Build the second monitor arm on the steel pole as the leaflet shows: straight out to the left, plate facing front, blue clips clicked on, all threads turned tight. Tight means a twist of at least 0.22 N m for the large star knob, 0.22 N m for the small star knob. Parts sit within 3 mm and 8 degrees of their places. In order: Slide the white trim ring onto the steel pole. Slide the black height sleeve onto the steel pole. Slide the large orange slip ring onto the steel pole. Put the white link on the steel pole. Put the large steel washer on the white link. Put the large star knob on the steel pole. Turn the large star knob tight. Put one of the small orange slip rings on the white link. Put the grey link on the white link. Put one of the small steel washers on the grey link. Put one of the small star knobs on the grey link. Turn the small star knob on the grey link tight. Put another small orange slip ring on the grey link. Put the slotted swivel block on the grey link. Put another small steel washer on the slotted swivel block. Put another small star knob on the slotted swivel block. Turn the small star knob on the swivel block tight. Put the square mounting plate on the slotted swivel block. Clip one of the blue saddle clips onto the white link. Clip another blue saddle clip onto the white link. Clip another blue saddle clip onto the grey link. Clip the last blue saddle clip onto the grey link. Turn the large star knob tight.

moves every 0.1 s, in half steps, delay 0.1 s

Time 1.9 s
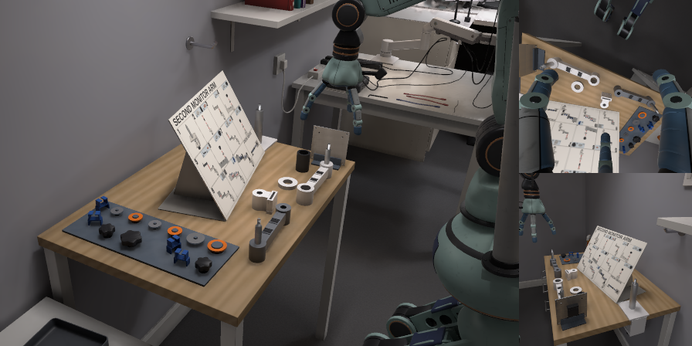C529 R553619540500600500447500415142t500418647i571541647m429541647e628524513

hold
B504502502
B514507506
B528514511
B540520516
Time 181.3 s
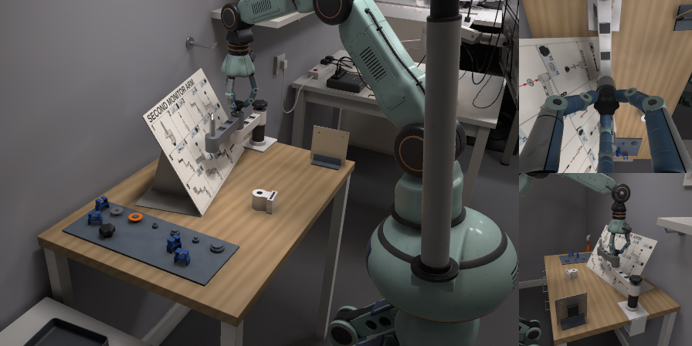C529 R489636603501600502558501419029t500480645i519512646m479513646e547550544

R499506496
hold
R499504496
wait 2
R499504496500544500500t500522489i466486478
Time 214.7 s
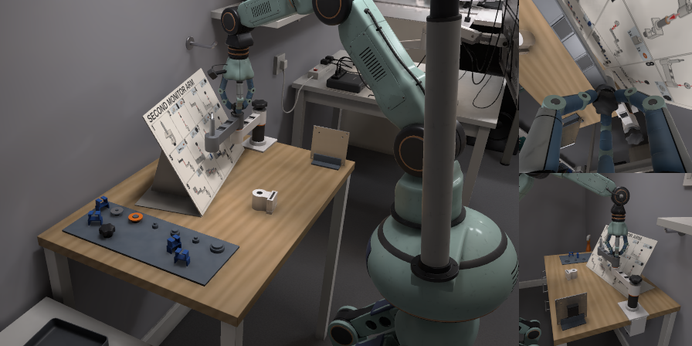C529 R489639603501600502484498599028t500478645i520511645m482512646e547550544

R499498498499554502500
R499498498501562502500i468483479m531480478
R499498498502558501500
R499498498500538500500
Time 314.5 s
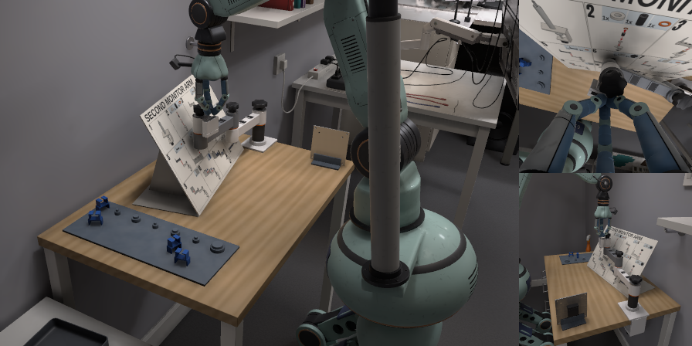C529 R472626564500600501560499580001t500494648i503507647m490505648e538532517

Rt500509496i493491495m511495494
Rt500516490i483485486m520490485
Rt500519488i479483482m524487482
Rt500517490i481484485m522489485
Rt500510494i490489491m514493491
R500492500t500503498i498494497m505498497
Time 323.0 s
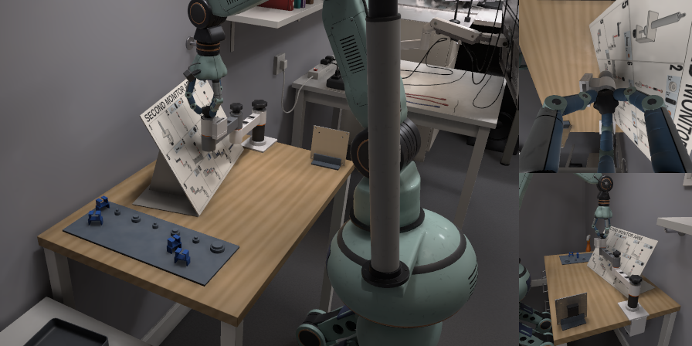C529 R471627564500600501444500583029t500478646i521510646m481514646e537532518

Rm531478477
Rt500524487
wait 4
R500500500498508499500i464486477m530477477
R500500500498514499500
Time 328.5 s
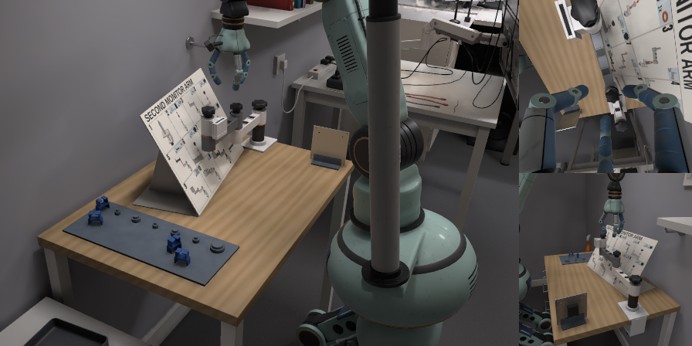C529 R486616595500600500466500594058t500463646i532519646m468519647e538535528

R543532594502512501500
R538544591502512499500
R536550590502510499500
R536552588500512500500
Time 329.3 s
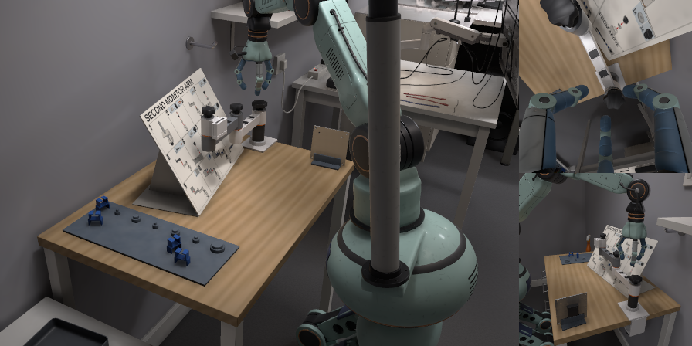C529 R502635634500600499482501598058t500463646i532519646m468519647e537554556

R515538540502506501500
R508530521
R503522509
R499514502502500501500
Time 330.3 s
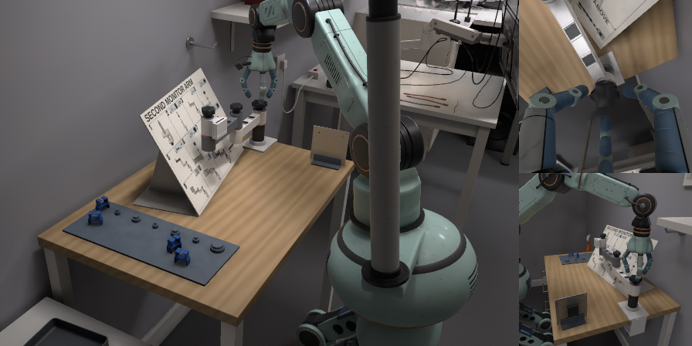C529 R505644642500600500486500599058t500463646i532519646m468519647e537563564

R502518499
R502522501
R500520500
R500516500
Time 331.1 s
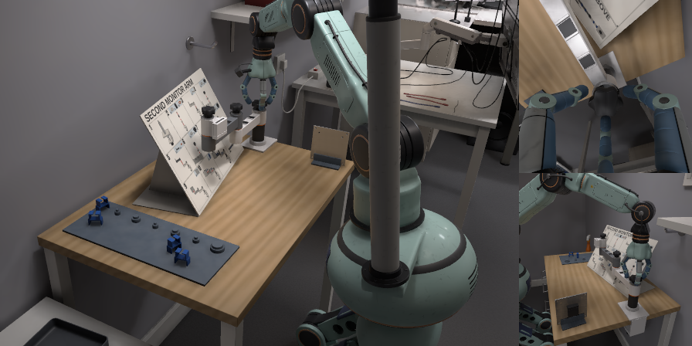C529 R506650642500600500486500599058t500463646i532519646m468519647e537564565

hold
Rt500504500i496498500
Rt500504500i496498500m505497500
Rt500504500i497498500m505497500
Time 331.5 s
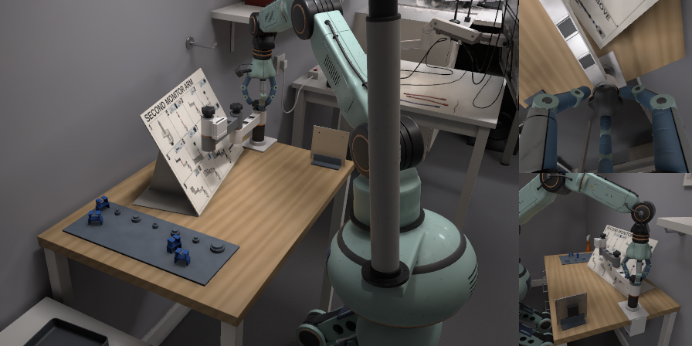C529 R506650642500600500486500599048t500468647i528517646m473516647e537564565

Rt500499500i500499500m501499499
Rt500510497i487492495m514492494
Rt500521492i475485488m526485486
Rt500528487i466481480m534480479
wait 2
R498498499500536500500i468480481
R498498499500564500500
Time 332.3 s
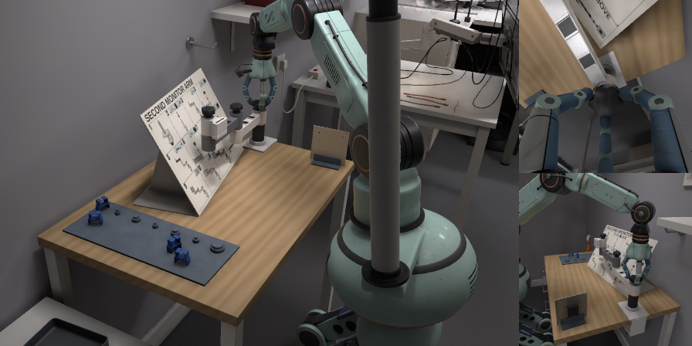C529 R506650642500600500486500599043t500471646i526516646m475514646e537564565

R498498499500548500500
Ri465487481m529476480
R500498500500504500500
Ri463490480m527473480
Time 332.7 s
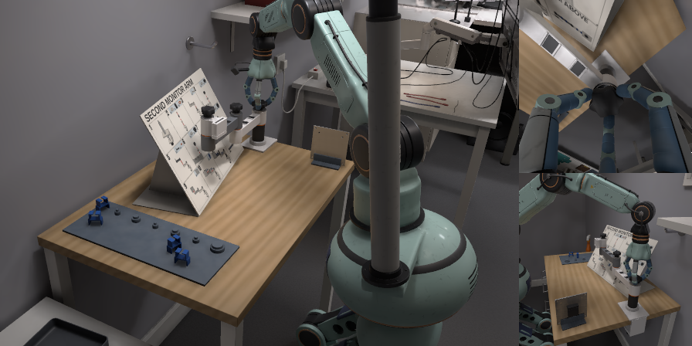C529 R506650642500600500517500599042t500471645i528510646m479519646e537564565

hold
Rt500525489i463490481m527472480
hold
Ri463491481m527472480
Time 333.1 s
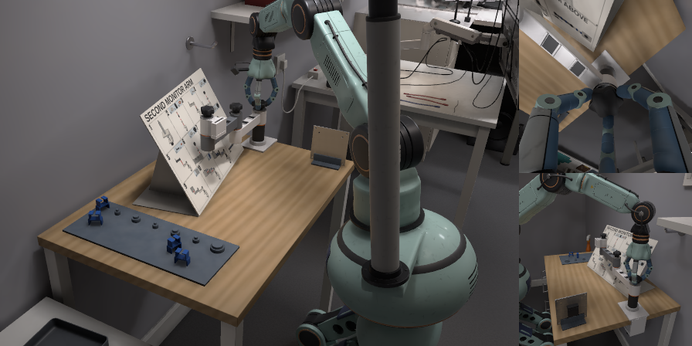C529 R506650642500600500517500599042t500471645i528511646m478518646e537564565

hold
hold
Ri464491480m527472479
hold
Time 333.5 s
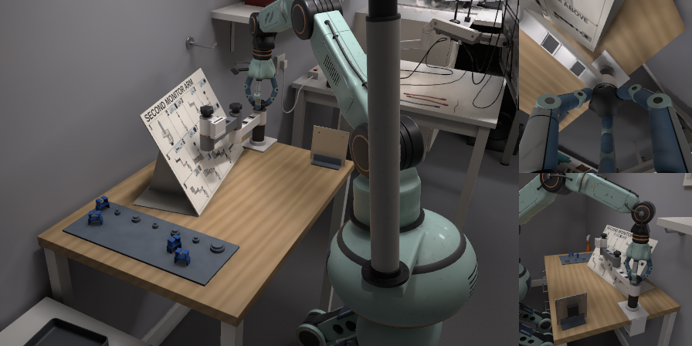C529 R506650642500600500517500599042t500471645i526513646m477517646e537564565

R501496498
hold
hold
R501498498500512500500
R501498498500522500500
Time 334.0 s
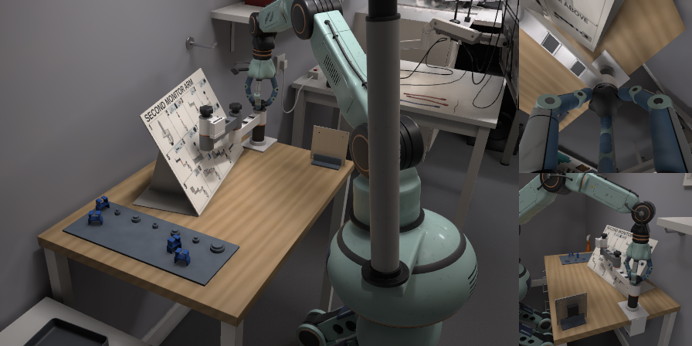C529 R506650642500600500518500598041t500471645i525515645m476515646e537564565

R500498500500518500500
hold
hold
hold
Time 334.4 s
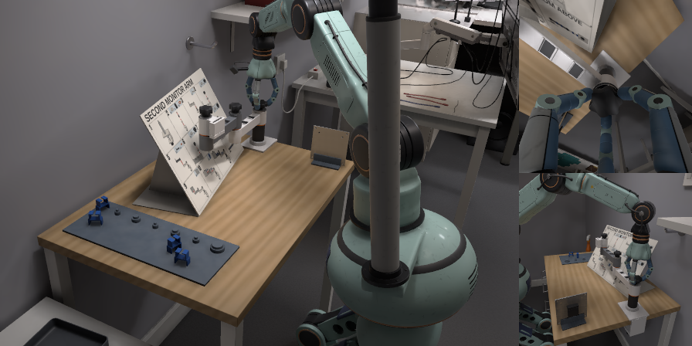C529 R506650642500600500525500597041t500471645i526514645m476515646e536564565

Ri464490481m527473480
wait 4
R501498498500506500500
R501498498500508500500
R500498500500508500500
Ri463491480m527472479
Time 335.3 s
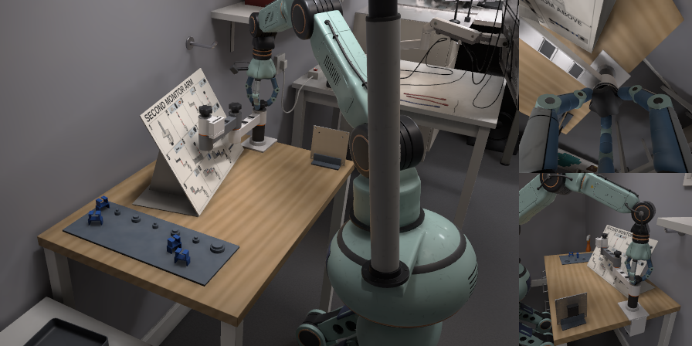C529 R506650642500600500526500596041t500471645i526514645m476515646e536564565

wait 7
Rt500513495i481493493m516486492
Rt500501500i499500500m501500500
Rt500498500i501501500m498501500
Rt500496500i502503500m496501500
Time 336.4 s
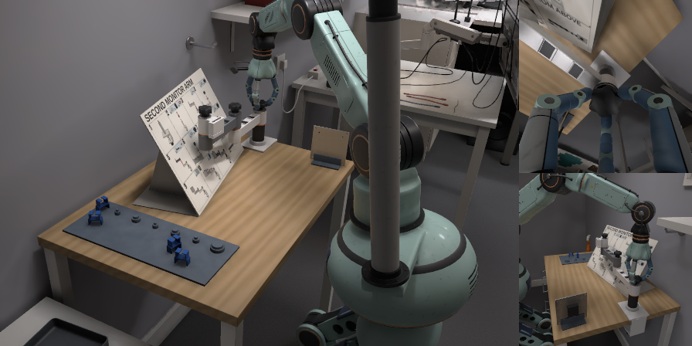C529 R506650642500600500527500596043t500470646i527514646m476516646e537564565

Rt500495500i503504500m493502500
Rt500494500i504504500m493502500
Rt500497500i503502500m496501500
hold
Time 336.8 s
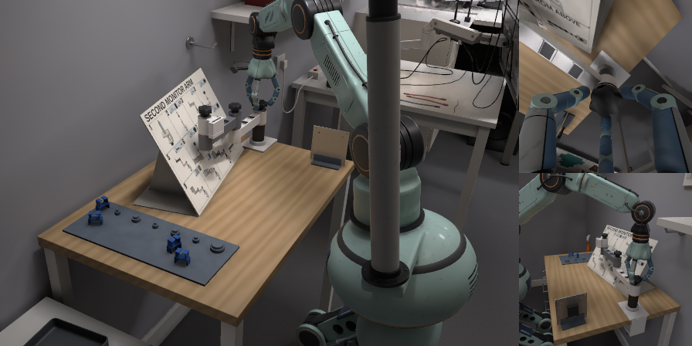C529 R506650642500600500529500596055t500465646i530518646m469518647e537564565

hold
Rt500500501
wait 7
R501478498500506500500t500513500i491494501m510494500
R506456495500516500500
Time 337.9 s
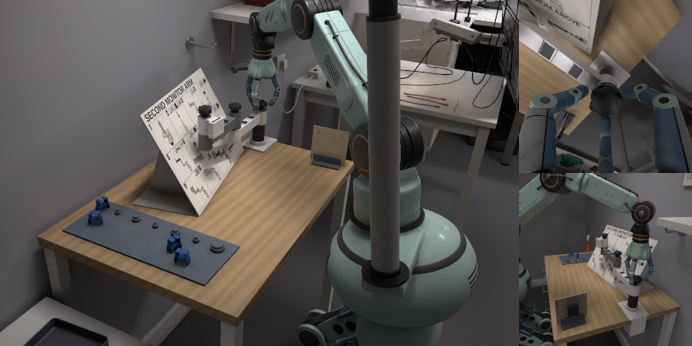C529 R506649642500600500529500596057t500464647i531518646m468518647e537564565

R525442487500540500500t500513500i490494500m510494500
R547440476500564500500m505497500
R562448468500574500500t500504500i495497500m504497500
R572460463500576500500t500502499i498499499m502499499
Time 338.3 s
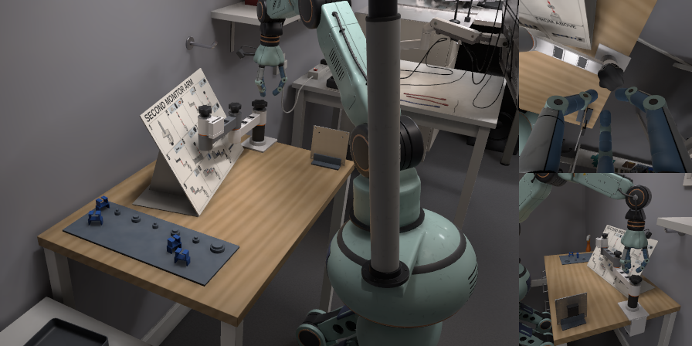C529 R513637639500600501561499579030t500479647i521512647m479512647e540556560

R575474460498576499500t500506497i493497497m507496497
R579486459498576499500t500501500i498499500m503499500
R582496458498576499500t500503499i496498499m504498499
R582502458498578499500t500506498i492495497m507496497
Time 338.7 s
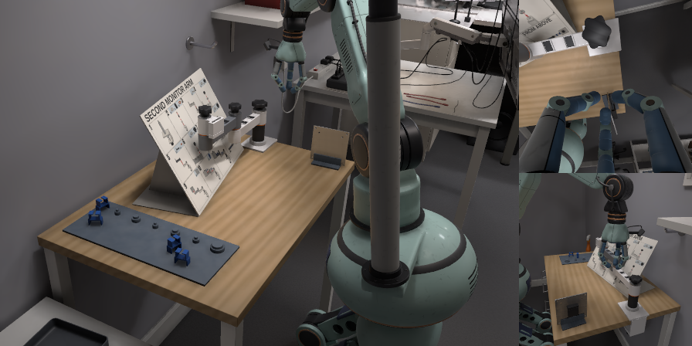C529 R530632630500600501595500532021t500482646i517510646m484510646e547544550

R580510457501576498500t500498501i501500501m499501501
R579516459501576498500i503502502m497502502
R577526460498576499500
R572536463498576499500m498501501
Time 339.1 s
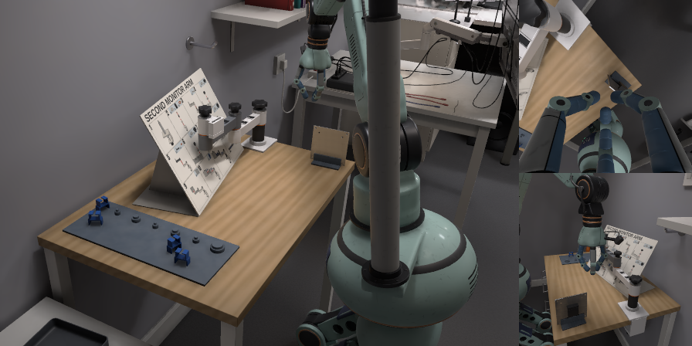C529 R549636619499600500595501468022t500481647i516509646m483510646e555536541

R565548465499574498500
R555554470499570498500
R535552481500554500500
R515544492500534500500
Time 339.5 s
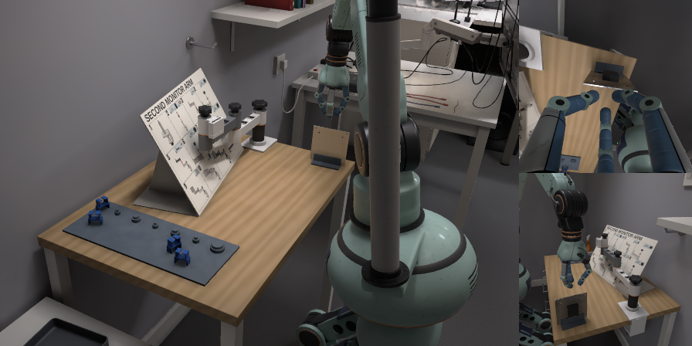C529 R560646614500600500570500428023t500480647i517510647m483510647e557536541

R505532497501516498500
R500520500
R500510500500500500500
hold
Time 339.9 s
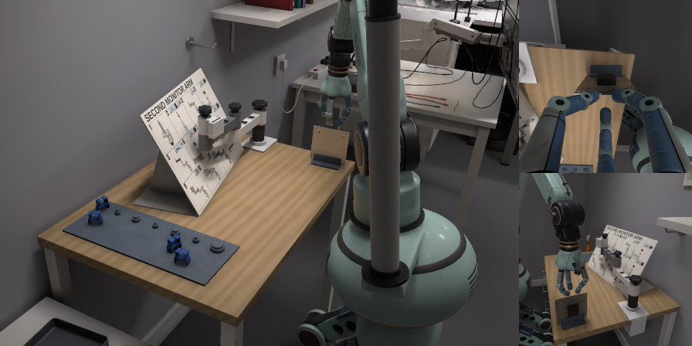C529 R561652613500600500561500421023t500480647i517510647m483510647e558537544

hold
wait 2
R501514502498500499500
R505526506496500501500
R505528506496500501500
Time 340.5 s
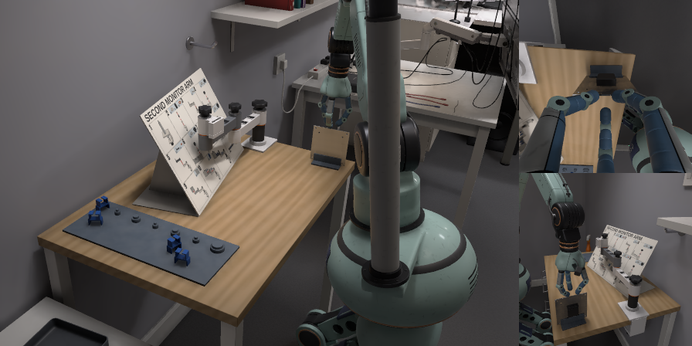C529 R562653613500600500561500421023t500480647i517510647m483510647e558538545

R503524503
R500518500
R500514500
R500508500
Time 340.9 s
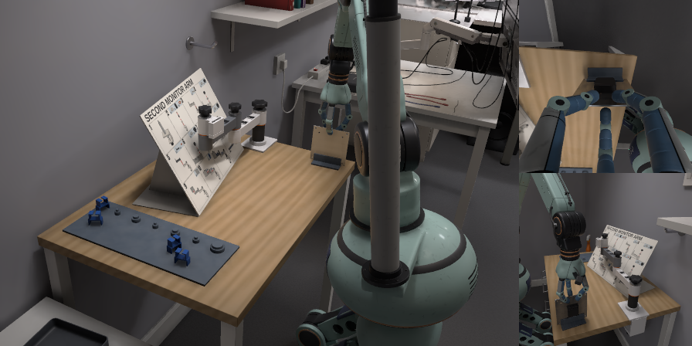C529 R562658614500600497561498421023t500480647i517510647m483510647e558541549

hold
R500500500
Rt500506500i496497500m504497500
hold
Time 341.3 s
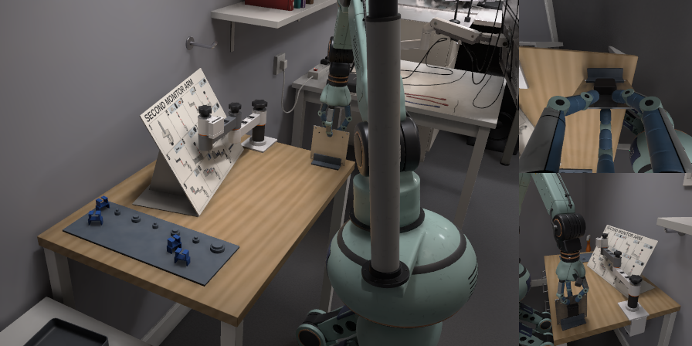C529 R562660614500600498561498421023t500481647i517510647m483510647e558541550

Rt500506500i495497500m504497500
Rt500506500i495497500m505498500
Rt500505500i495498500m505498500
Rt500506500i495497500m505498500
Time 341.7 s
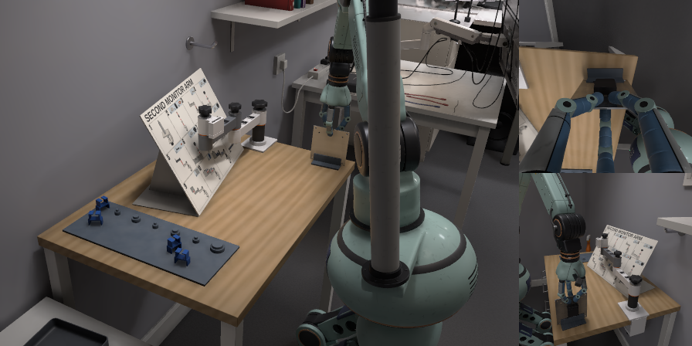C529 R562660614500600498561498421009t500489647i511506647m488507647e558541550

Ri495497500m505497500
Rt500500499i495497499m500499499
Rt500504498i497499498m504497497
Rt500508496i493497495m510494494
Rt500512494i488494492m515491491
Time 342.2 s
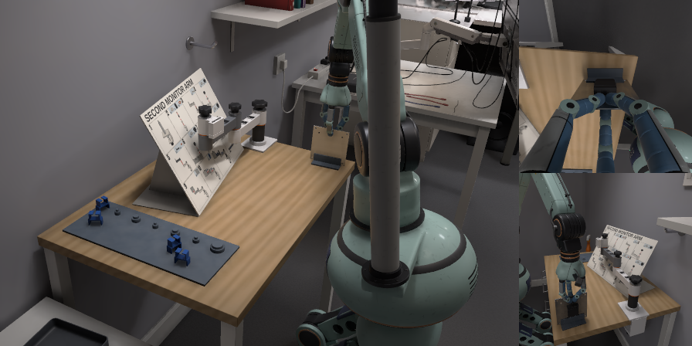C529 R562660614500600498561498421001t500493647i507504646m490506647e558541550

Rt500511494i487493491m516491491
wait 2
R500480500
R498460499500498500500
R495452496500496500500
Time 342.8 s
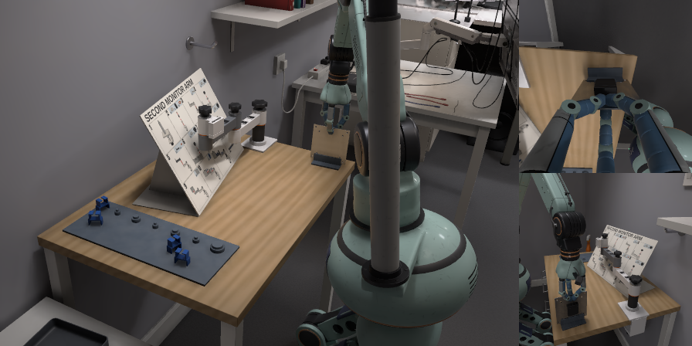C529 R562656614500600498562498421000t500493646i506503646m491506647e558540547

R486450490500490500500
R467444478500480500500
R451440469500472500500t500511494
R441438461500466500500
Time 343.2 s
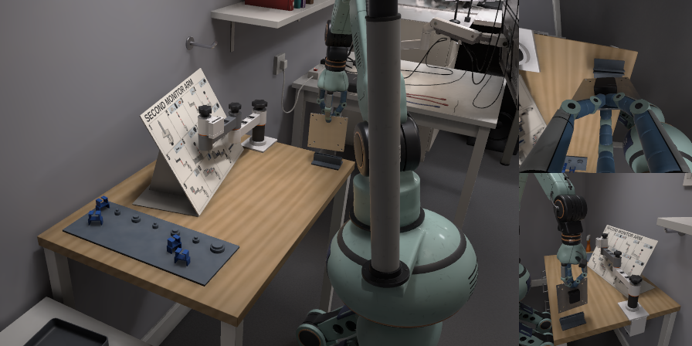C529 R556644609500600498572499431000t500493646i506503646m491506647e556534538

R437438458500464500500
R436436456500464500500
R436438456500464500500
R436438456500464500500
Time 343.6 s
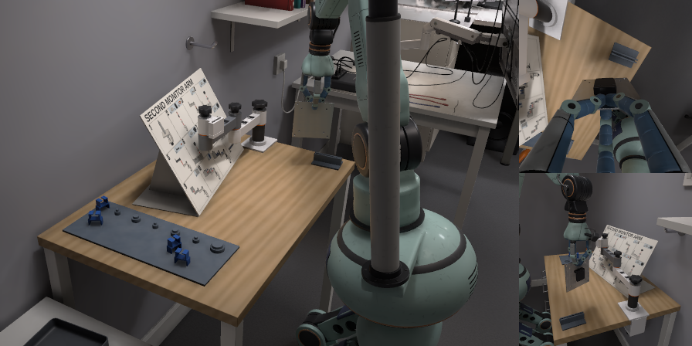C529 R542631600501600499588499453000t500493646i506503646m491506647e554529524

R435440458498464501500
R433440457498464501500
R430444454499464502500
R425456450499464502500
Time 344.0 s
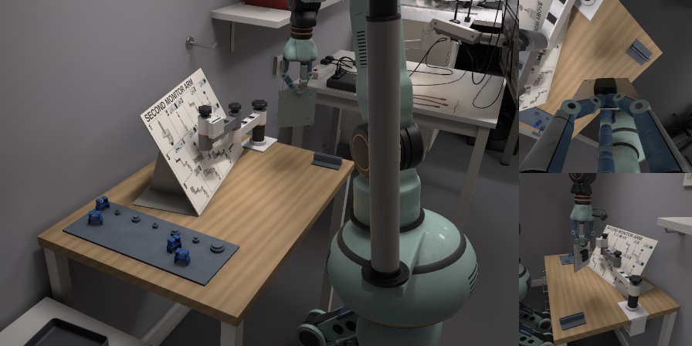C529 R527618590501600500598499479000t500493646i506503646m491506647e554526514

R423470450500464500500
R419478449500464500500
R418482446499464502500
R418484446498464501500
